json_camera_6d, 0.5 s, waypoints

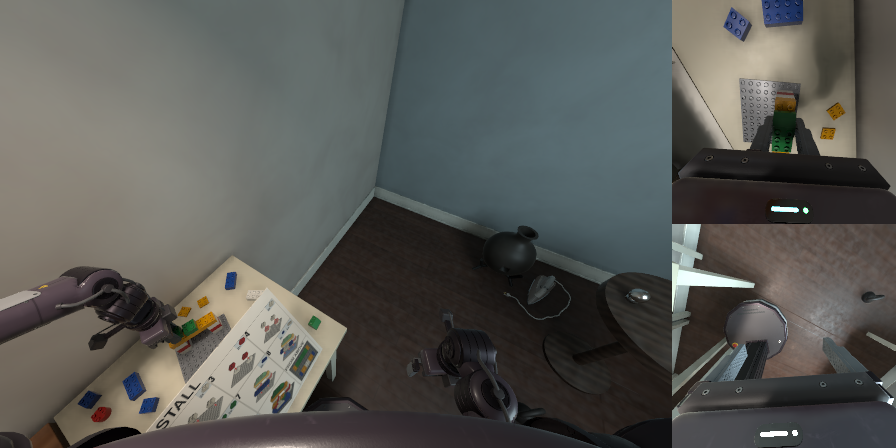R 248 371 590, 0 67 75, 100 -1 1, 110. L -454 307 652, 0 66 75, -62 -59 52, 30. Base. Camera 803, 0 -67 -75
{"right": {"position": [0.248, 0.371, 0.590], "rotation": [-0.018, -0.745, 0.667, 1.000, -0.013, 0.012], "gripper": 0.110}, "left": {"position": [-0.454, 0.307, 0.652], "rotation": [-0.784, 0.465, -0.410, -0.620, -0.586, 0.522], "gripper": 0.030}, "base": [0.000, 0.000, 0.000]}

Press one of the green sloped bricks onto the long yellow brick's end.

{"right": {"position": [0.248, 0.371, 0.590], "rotation": [-0.018, -0.746, 0.666, 1.000, -0.013, 0.013], "gripper": 0.110}, "left": {"position": [-0.451, 0.309, 0.659], "rotation": [-0.785, 0.465, -0.410, -0.620, -0.586, 0.522], "gripper": 0.020}, "base": [0.000, 0.000, 0.000]}
